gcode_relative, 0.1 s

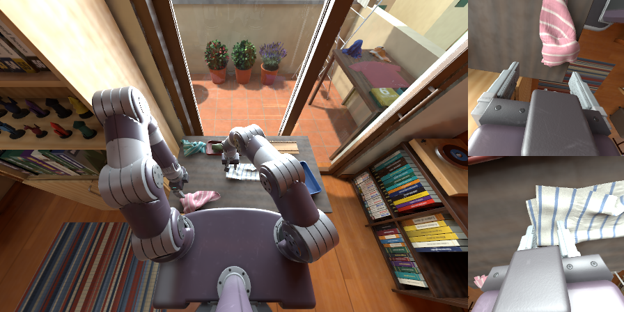R 473 19 45, -1 -2 -100, 0 -100 2, 40. L 303 251 160, 1 0 -100, -100 0 -1, 94. Base. Head 0 57. Camera 12 2 895, 54 0 -84, 0 -100 0

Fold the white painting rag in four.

T1 G91 G1 X0.8 Y0.5 Z-4.6
